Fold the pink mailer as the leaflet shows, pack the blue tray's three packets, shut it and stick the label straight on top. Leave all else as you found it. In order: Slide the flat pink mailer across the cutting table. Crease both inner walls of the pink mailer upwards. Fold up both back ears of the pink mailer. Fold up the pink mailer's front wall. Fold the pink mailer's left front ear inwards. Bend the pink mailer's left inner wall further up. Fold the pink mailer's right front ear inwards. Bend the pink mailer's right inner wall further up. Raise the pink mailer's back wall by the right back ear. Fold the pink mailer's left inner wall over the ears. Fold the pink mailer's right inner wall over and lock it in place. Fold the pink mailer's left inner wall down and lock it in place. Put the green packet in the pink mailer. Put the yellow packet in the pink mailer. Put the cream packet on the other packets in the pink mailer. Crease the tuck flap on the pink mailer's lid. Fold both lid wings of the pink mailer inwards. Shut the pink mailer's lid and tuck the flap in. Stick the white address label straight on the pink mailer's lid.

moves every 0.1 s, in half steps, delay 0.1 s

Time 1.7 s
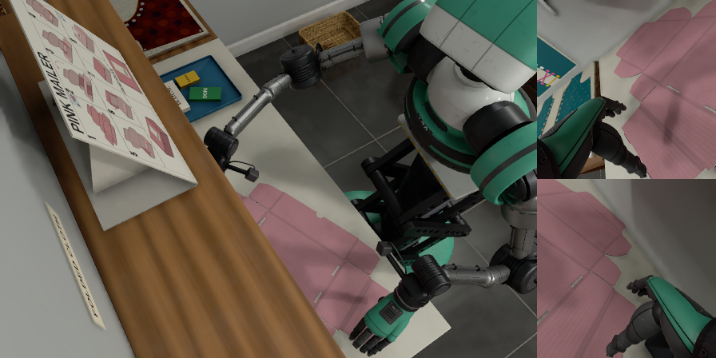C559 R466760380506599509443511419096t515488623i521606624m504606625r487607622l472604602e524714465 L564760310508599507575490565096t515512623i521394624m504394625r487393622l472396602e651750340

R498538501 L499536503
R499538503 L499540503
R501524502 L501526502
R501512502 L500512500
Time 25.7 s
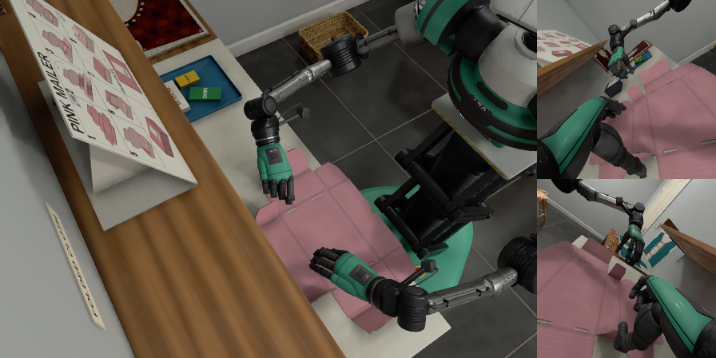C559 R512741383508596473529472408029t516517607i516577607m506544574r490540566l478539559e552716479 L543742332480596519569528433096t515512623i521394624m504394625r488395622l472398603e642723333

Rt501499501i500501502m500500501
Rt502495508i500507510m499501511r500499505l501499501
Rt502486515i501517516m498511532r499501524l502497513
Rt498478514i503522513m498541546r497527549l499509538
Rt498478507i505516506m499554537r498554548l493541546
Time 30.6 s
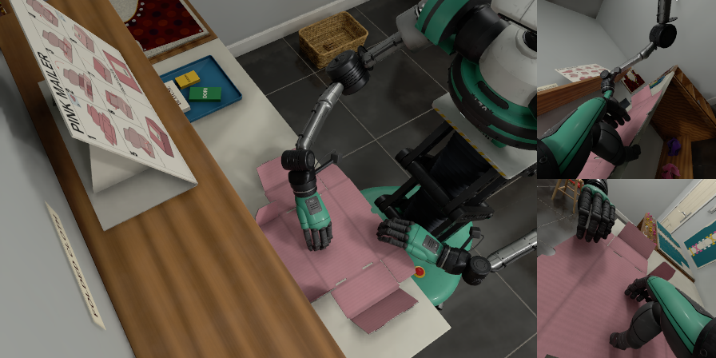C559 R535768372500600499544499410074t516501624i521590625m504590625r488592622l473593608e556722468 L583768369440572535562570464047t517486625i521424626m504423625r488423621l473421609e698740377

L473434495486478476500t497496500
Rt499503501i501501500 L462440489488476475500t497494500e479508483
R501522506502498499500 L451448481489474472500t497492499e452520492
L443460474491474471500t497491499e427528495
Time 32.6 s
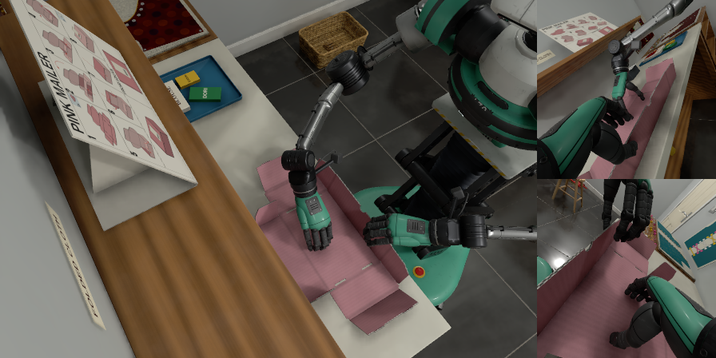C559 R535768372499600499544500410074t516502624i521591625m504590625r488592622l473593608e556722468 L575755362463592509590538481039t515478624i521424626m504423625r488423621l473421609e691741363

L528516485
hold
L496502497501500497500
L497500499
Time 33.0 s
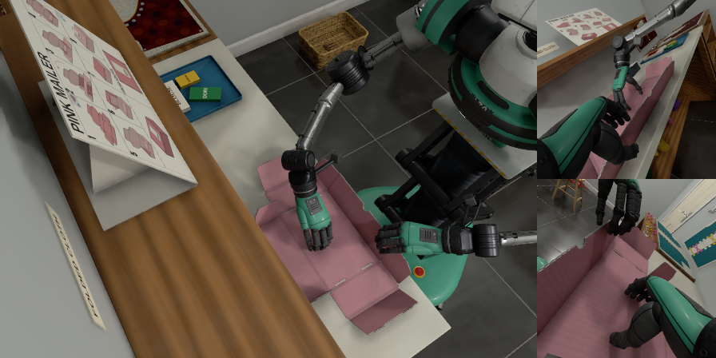C559 R535768372499600499544500410074t516502624i521591625m504590625r488592622l473593608e556721468 L581757359464592513591538485043t515482625i521424626m504423625r488423621l473421609e699738365

hold
L499502494
L508512470504504500500
L517520441508506498500
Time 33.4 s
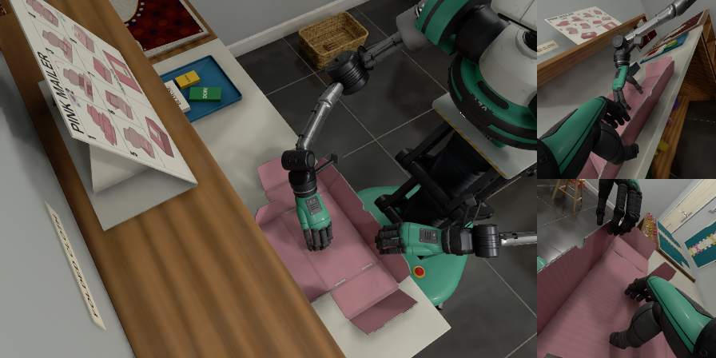C559 R535768372499600499544500410074t516502624i521591625m504590625r488592622l473593608e556721468 L581757359464592514592537485043t515482625i521424626m504423625r488423621l473421609e699738364

L516522426510510498500
L506516429510516498500
L482506444505520496500
L462496461499524494500
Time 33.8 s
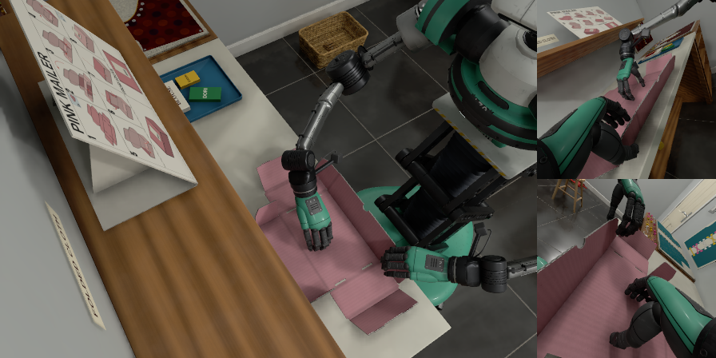C559 R535768372499600499544500410074t516502624i521591625m504590625r488592622l473593608e556721468 L584761345467592522591537480043t515482625i521424626m504423625r488423621l473421609e700735354

L450494477496530491500
L445494486495534489500
L445492497494536487500
L446490508493536486500
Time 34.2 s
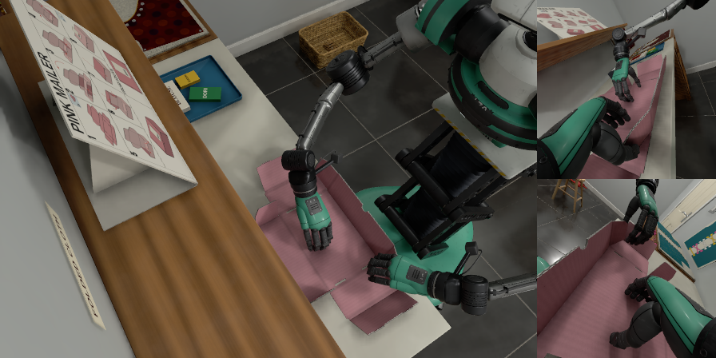C559 R535768372499600499544500410074t516502624i521591625m504590625r488592622l473593608e556721468 L574760341478594526586531460045t516483625i521424626m504423625r488423621l473421609e685734341

L453486522492536488500
L461484534491534491500
L470484545493534494500
L477484550496536497500t500498499
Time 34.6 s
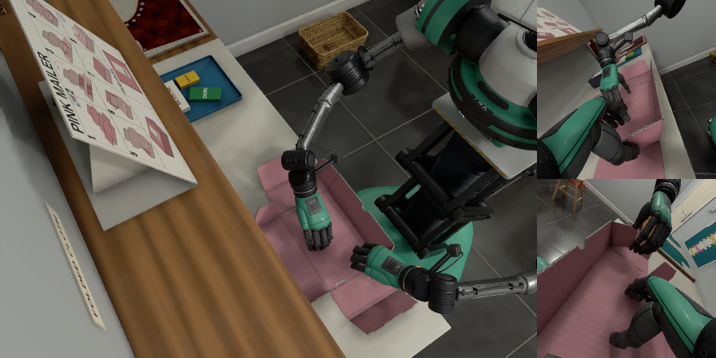C559 R535768372499600499544500410074t516502624i521591625m504590625r488592622l473593608e556721468 L567757346492597524576522439045t515484625i521424626m504423625r488423621l473421609e667731334

L481488553499536498500t500497499
L484494556500536500500
L491500560500532500500
L499502564500526500500
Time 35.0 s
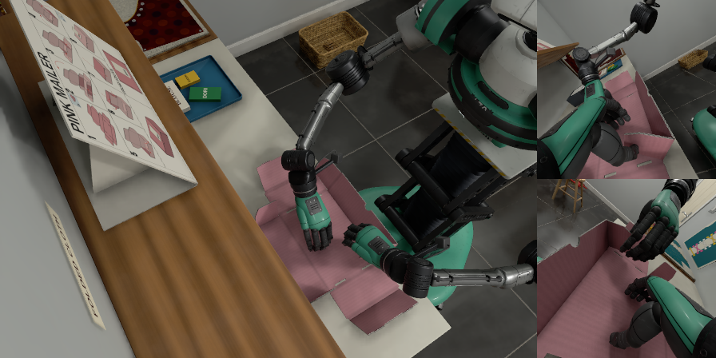C559 R535768372499600499544500410074t516502624i521591625m504590625r488592622l473593608e556721468 L564755357499597525558521421044t514483624i521424626m504423625r488423621l473421609e656730334

L512508563502514499500t501498500
L519510555
L508504521
L490496483
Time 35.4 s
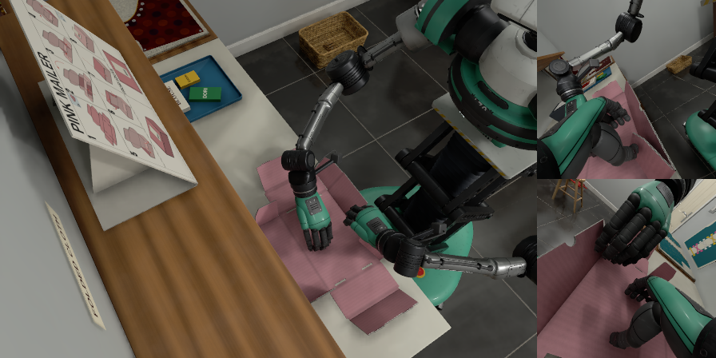C559 R535768372499600499544500410074t516502624i521591625m504590625r488592622l473593608e556721468 L566756369501597525551521416043t514482624i521424626m504423625r488423621l473421609e655732337

L480494458500498500500t501499501
L484496452500494500500
L491498449500486500500
L498498448500478500500t501500500
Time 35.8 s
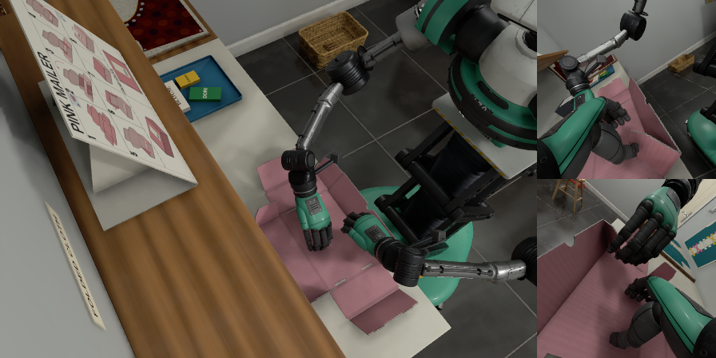C559 R535768372499600499544500410074t516502624i521591625m504590625r488592622l473593608e556721468 L564755361500597525553521418042t515481625i521424626m504423625r488423621l473421609e653730336

L505502449500472500500t500501500
L509500454500470500500e539506499
L513494458500472500500t500501500
L516480464502476499500
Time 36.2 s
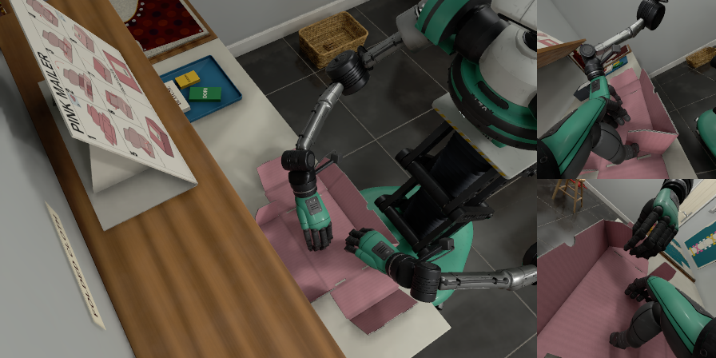C559 R535768372499600499544500410074t516502624i521591625m504590625r488592622l473593608e556721468 L565755351496597525568521429043t515482625i521424626m504423625r488423621l473421609e659730334

L512446474500484500500
L509420478499496503500
L515434442497508517500
L527472394497518532500
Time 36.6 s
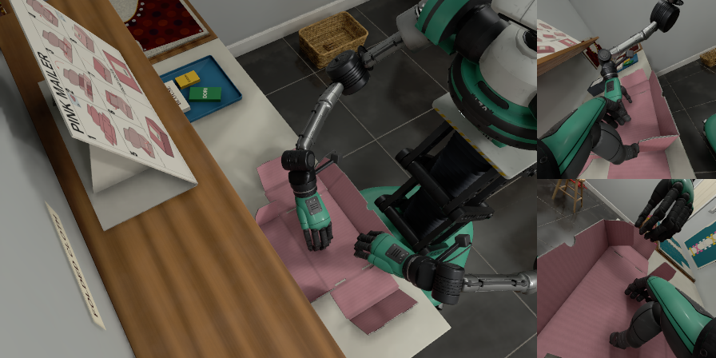C559 R535768372499600499544500410074t516502624i521591625m504590625r488592622l473593608e556721468 L568743345492597524573522435043t515482625i521424626m504423625r488423621l473421609e664729331

L535496364497522541500
L534506362495522542500
L526542386496518533500
L515580415497512521500
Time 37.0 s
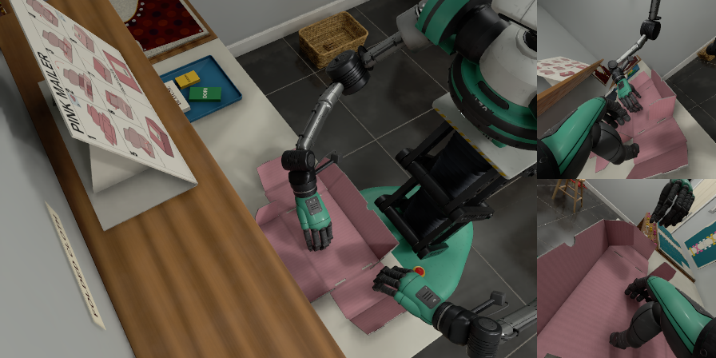C559 R535768372499600499544500410074t516502624i521591625m504590625r488592622l473593608e556721468 L574742320468592524554538425043t515482625i521424626m504423625r488423621l473421609e668725328

L501594464
L489578501
L487546515
hold
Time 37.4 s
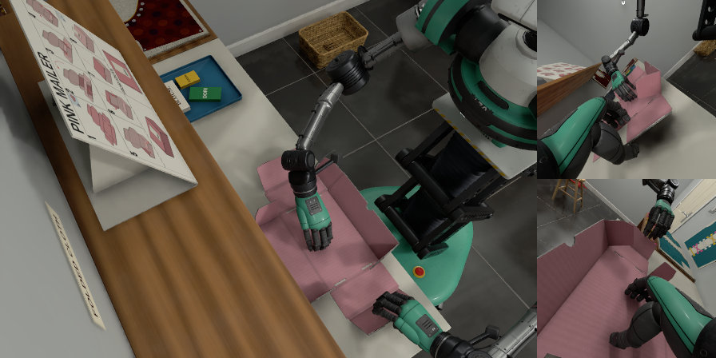C559 R535768372499600499544500410074t516502624i521591625m504590625r488592622l473593608e556721468 L574758314463590525549541423043t515482625i521424626m504423625r488423621l473421609e666727329

hold
L497502499500500500500
hold
hold
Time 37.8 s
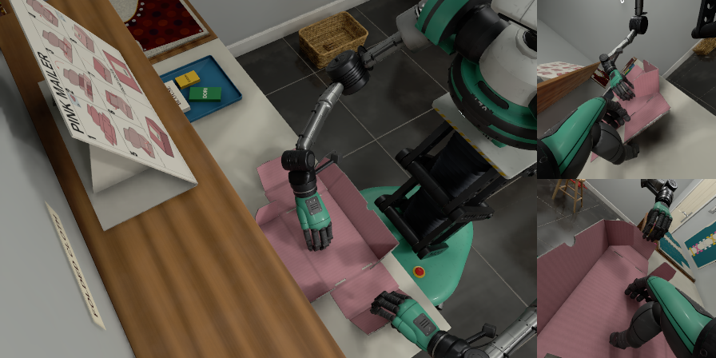C559 R535768372499600499544500410074t516502624i521591625m504590625r488592622l473593608e556721468 L574759314464590524549541423043t515482625i521424626m504423625r488423621l473421609e666727330

L488514517505500502500
L477528535509500505500
L472532544509500505500
L475524541506498504500
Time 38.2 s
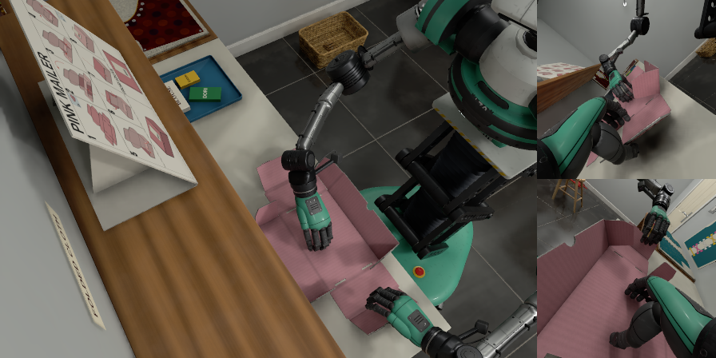C559 R535768372499600499544500410074t516502624i521591625m504590625r488592622l473593608e556721468 L571762319462588528548545425043t515482625i521424626m504423625r488423621l473421609e665729332

L478516533
L481508529500500500500
L483486521492500497500
L487466519487500491500t500499499
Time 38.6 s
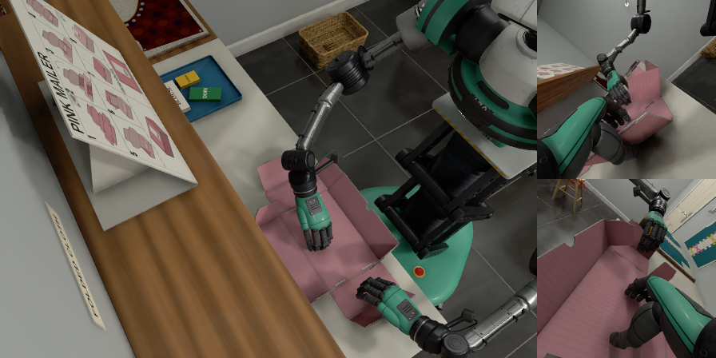C559 R535768372499600499544500410074t516502624i521591625m504590625r488592622l473593608e556721468 L568765325461587529548546426046t515485625i521424626m504423625r488423621l473421609e664732335

L486454522481500487500
L483452526478500486500t500495499
L480456532475500485500t500494500
L477462535474500483500
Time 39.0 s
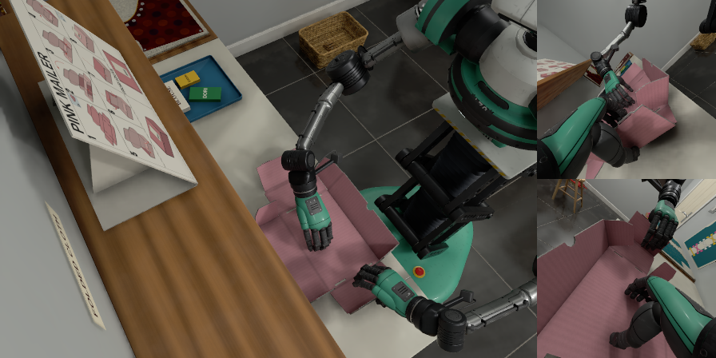C559 R535768372499600499544500410074t516502624i521591625m504590625r488592622l473593608e556721468 L565756329468594516552531420047t514486624i521424626m504423625r488423621l473421609e664730333

L474468539474500482500t501494500
L473472541474500482500t501494499
L471476542478500486500t501494499
L473480541487500491500
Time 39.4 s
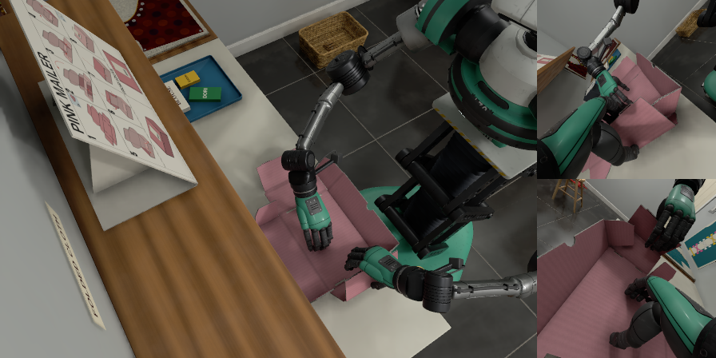C559 R535768372499600499544500410074t516502624i521591625m504590625r488592622l473593608e556721468 L561750336481598498554509416044t515483624i521424626m504423625r488423621l473421609e659727330

L473486541494500496500t501496500
L476490538
L493500508
L511508477
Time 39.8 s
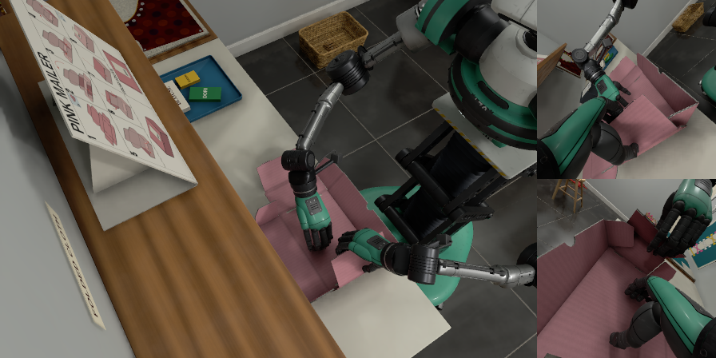C559 R535768372499600499544500410074t516502624i521591625m504590625r488592622l473593608e556721468 L556747344483598493554504416042t515481624i521424626m504423625r488423621l473421609e653726331

L524518453509500505500t501498500
L525520450516500510500t501499500
L527510450519500511500t501500500
L526490452519500511500
